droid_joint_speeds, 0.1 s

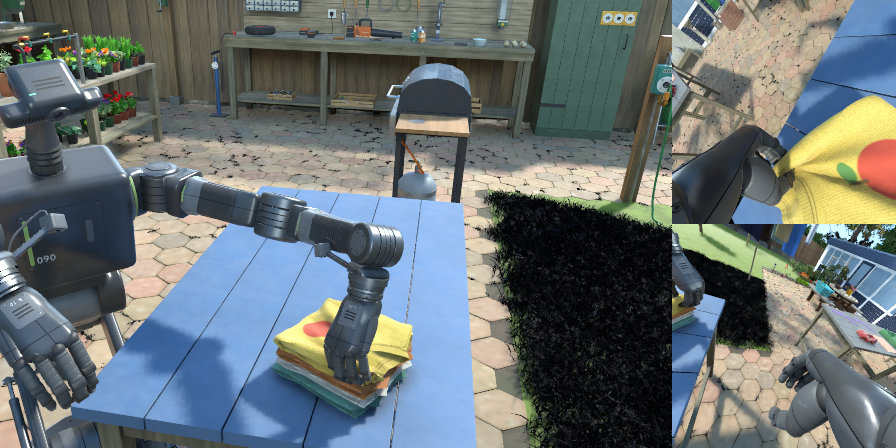R joints 113 35 -80 88 -99 71 -137, 612 -88 211, 0 18 -98, 96 28 5, 36, tips 15 22 124, 21 72 125, 4 72 125, -12 73 121, -27 74 109. L joints 99 29 -63 35 87 -92 -67, 670 325 85, -3 26 -97, -33 91 25, 5, tips 16 -37 122, 21 -58 124, 4 -58 124, -13 -56 122, -28 -57 110. Torso joints 171. Base. Camera 1277 -154 708, -74 53 -42, 58 82 2

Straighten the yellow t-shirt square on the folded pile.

[0.00, 0.00, 0.00, 0.00, 0.00, 0.00, 0.00, 0.63, 0.000, 0.000, 0.000, 0.000, 0.000, 0.000, 0.000, 0.000, 0.000, 0.000, 0.000, 0.000, 0.000, 0.000, 0.000, 0.00, 0.04, -0.02, 0.07, -0.03, -0.01, 0.03, 1.00, 0.000, 0.027, 0.012, 0.003, -0.012, 0.003, 0.000, 0.000, 0.000, 0.000, 0.000, 0.000, 0.000, 0.000, 0.000, 0.000, 0.000, 0.000, 0.00]
